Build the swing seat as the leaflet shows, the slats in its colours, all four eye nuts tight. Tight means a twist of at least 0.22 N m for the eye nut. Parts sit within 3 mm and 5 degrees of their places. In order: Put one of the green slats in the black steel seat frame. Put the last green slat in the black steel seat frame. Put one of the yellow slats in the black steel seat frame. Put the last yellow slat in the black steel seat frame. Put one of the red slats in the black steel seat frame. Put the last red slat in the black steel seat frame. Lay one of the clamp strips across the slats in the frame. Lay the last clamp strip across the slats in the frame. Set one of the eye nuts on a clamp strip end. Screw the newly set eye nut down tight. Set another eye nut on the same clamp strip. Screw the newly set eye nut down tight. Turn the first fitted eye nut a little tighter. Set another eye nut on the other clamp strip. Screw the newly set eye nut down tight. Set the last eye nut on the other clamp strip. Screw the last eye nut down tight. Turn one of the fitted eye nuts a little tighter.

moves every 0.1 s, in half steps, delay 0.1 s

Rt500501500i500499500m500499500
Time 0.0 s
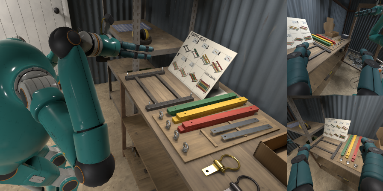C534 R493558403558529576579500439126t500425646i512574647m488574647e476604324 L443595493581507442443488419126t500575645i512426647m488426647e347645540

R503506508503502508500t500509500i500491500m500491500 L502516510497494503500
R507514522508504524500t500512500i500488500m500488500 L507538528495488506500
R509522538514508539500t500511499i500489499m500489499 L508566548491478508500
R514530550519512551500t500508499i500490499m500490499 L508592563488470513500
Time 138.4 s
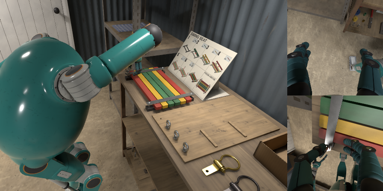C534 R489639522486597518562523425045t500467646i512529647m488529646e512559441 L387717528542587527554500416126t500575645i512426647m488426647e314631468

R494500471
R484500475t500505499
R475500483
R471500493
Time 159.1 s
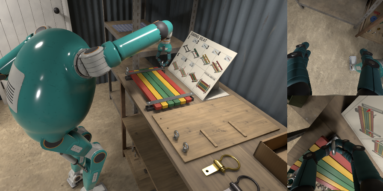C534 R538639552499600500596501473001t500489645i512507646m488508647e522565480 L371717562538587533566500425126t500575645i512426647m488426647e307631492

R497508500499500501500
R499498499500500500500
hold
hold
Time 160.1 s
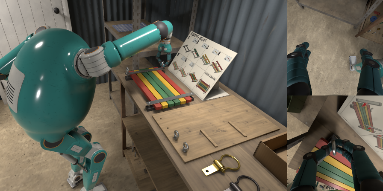C534 R538639552499600499582500443001t500489645i512507646m488508647e521565481 L371717562538587533566500425126t500575645i512426647m488426647e307631492

R496504499499612499500i500481489m500487494e491484508
R496504502499612499500
R496502502499604499500
R496500502500564500500
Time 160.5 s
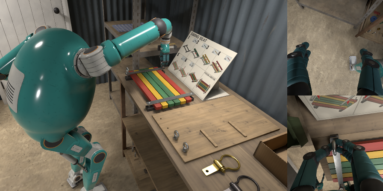C534 R538639552500600499514499401001t500489645i512507646m488508647e519562482 L371717562538587533566500425126t500575645i512426647m488426647e308630492

R497496500499522501500
R499494501
R497492503500500500500
hold
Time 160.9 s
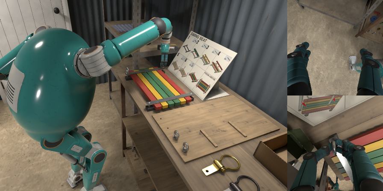C534 R537639552499600498504498400002t500489645i512507646m488508647e519562482 L371717562538587533566500425126t500575645i512426647m488426647e308630492

hold
hold
R500498500
hold
hold
hold
R500500500
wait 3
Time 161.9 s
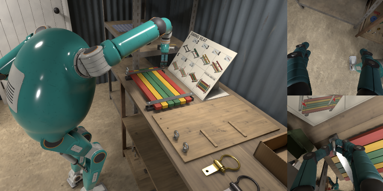C534 R537639552499600499504499400002t500489645i512507646m488508647e519562482 L371717562538587533566500425126t500575645i512426647m488426647e308630492

R499496501t500511495i500487493m500491496
R499494501t500503499i500496498m500497499
R499494501503500500500t500499500i500501500m500501500
R499494501507500501500t500497500i500502500m500502500
R497496500513500501500t500496500i500503500m500503499
R500500500518500500500t500495500i500505499m500504499
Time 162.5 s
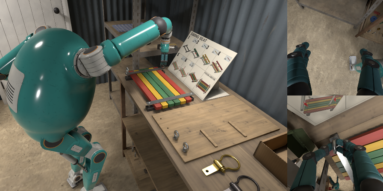C534 R537638552499600504504504400007t500486645i512510646m488512647e521560479 L371717562538587533566500425126t500575645i512426647m488426647e308630492

R501502499521500500500t500487501i500515500m500515499
R501502496523500501500t500485500i500518500m500519499
R499500492518500500500i500514501m500514500
R501500487513498501500t500494500m500506500
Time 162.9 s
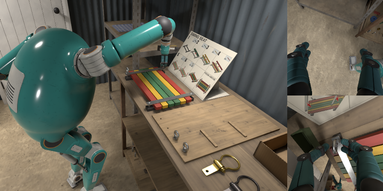C534 R537638551499598519504519402038t500472645i512526646m488528646e525558470 L371717562538587533566500425126t500575645i512426647m488426647e308630492

R502500486506496502500
R505502486501494501500
R513502485
R522502485500496500500
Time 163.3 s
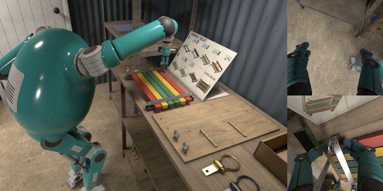C534 R538638548497598522507522403042t500470645i512529647m488529646e527558465 L371717562538587533566500425126t500575645i512426647m488426647e308630492

R523500480500494500500
R517500478500494500500
R508500473499494499500
R500500470499494499500t500504499
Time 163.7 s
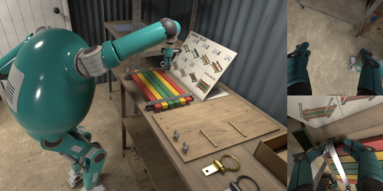C534 R542638544497598522511522403046t500466646i512529647m488529646e529558461 L371717562538587533566500425126t500575645i512426647m488426647e308630492

R491500474500494500500t500505499
R480500480t500506499
R474500490499494501500t500506499
R470500500499492501500
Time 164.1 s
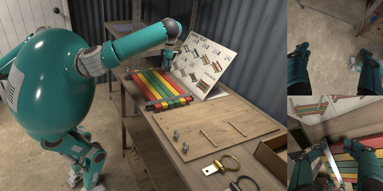C534 R539638540496597522514522404039t500472645i512529647m488529646e530557457 L371717562538587533566500424126t500575645i512426647m488426647e308630492

R471500512500494500500
R479500521500494500500t500498501
R487500526500494500500t500495501
R498502530500494500500t500493502
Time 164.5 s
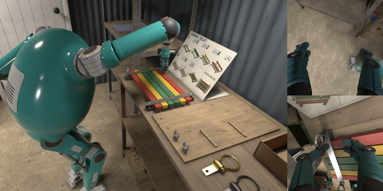C534 R535638543495598521519522404036t500476644i512529647m488529646e529557460 L371717562538587533566500425126t500575645i512426647m488426647e308630492

R507502531500494500500t500492502
R517500526500494500500t500492502e495512530
R525500517500496500500t500493501e496508520
R530500508500496500500
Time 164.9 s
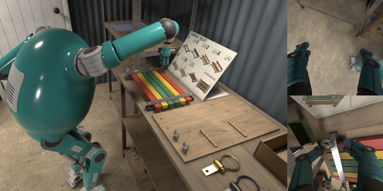C534 R537638548493598521523522405043t500469646i512529647m488529646e528559465 L371717562538587533566500425126t500575645i512426647m488426647e308630492

R530502497500496500500
R528502490500496500500
R519500490t500503500
Rt500504499
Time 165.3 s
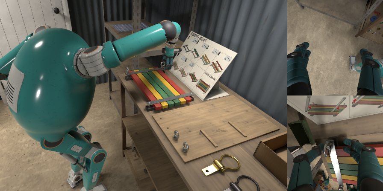C534 R542639547492597521526522406048t500464646i512529647m488529646e529561464 L371717562538587533566500425126t500575645i512426647m488426647e308630492

Rt500506499
Rt500506499
Rt500507499
Rt500507499
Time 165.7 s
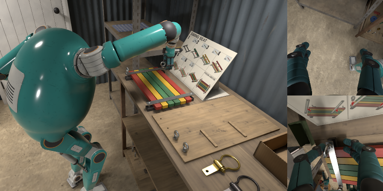C534 R543639547493597521526522406045t500467646i512529647m488529646e529561464 L371717562538587533566500425126t500575645i512426647m488426647e308630492

hold
Rt500506499
hold
hold
